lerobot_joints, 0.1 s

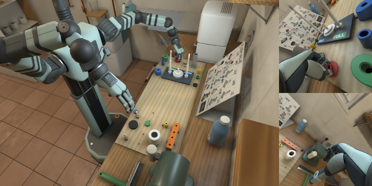R joints 153 28 54 89 67 -23 -31, 537 -188 418, 0 0 -100, 100 0 0, 81, tips 13 -10 103, 18 89 104, 3 90 105, -11 90 102. L joints 144 101 28 76 52 -18 -130, 385 559 29, 0 0 -100, -92 40 0, 12, tips 13 -26 104, 19 -51 105, 4 -49 105, -8 -34 53. Torso joints 828. Base. Camera 852 -433 883, -45 49 -75, 80 59 -9
{"right_j1.pos": 152.5, "right_j2.pos": 27.8, "right_j3.pos": 53.9, "right_j4.pos": 88.8, "right_j5.pos": 66.9, "right_j6.pos": -22.9, "right_j7.pos": -31.5, "right_grip.pos": 100, "right_thumb_x.pos": 12.5, "right_thumb_y.pos": -10.3, "right_thumb_z.pos": 103.3, "right_index_x.pos": 17.8, "right_index_y.pos": 89.0, "right_index_z.pos": 104.3, "right_middle_x.pos": 3.3, "right_middle_y.pos": 89.6, "right_middle_z.pos": 105.3, "right_ring_x.pos": -10.6, "right_ring_y.pos": 89.9, "right_ring_z.pos": 102.2, "left_j1.pos": 144.4, "left_j2.pos": 100.6, "left_j3.pos": 27.8, "left_j4.pos": 76.5, "left_j5.pos": 52.0, "left_j6.pos": -18.5, "left_j7.pos": -130.0, "left_grip.pos": 15, "left_thumb_x.pos": 13.3, "left_thumb_y.pos": -26.0, "left_thumb_z.pos": 103.8, "left_index_x.pos": 19.5, "left_index_y.pos": -51.4, "left_index_z.pos": 104.7, "left_middle_x.pos": 4.5, "left_middle_y.pos": -49.5, "left_middle_z.pos": 104.9, "left_ring_x.pos": -8.4, "left_ring_y.pos": -33.9, "left_ring_z.pos": 52.7, "t1.pos": 827.8, "forward.pos": 0.0, "left.pos": 0.0, "turn_left.pos": 0.0}

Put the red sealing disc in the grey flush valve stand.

{"right_j1.pos": 152.5, "right_j2.pos": 27.8, "right_j3.pos": 53.9, "right_j4.pos": 88.8, "right_j5.pos": 66.9, "right_j6.pos": -22.9, "right_j7.pos": -31.5, "right_grip.pos": 100, "right_thumb_x.pos": 12.5, "right_thumb_y.pos": -10.3, "right_thumb_z.pos": 103.3, "right_index_x.pos": 17.8, "right_index_y.pos": 89.0, "right_index_z.pos": 104.3, "right_middle_x.pos": 3.3, "right_middle_y.pos": 89.6, "right_middle_z.pos": 105.3, "right_ring_x.pos": -10.6, "right_ring_y.pos": 89.9, "right_ring_z.pos": 102.2, "left_j1.pos": 143.9, "left_j2.pos": 101.4, "left_j3.pos": 29.6, "left_j4.pos": 77.1, "left_j5.pos": 53.2, "left_j6.pos": -17.7, "left_j7.pos": -130.5, "left_grip.pos": 1, "left_thumb_x.pos": 14.8, "left_thumb_y.pos": -44.7, "left_thumb_z.pos": 97.0, "left_index_x.pos": 18.5, "left_index_y.pos": -43.2, "left_index_z.pos": 101.9, "left_middle_x.pos": 4.3, "left_middle_y.pos": -40.6, "left_middle_z.pos": 100.9, "left_ring_x.pos": -8.4, "left_ring_y.pos": -33.9, "left_ring_z.pos": 50.7, "t1.pos": 827.9, "forward.pos": -0.1, "left.pos": -0.1, "turn_left.pos": 0.0}
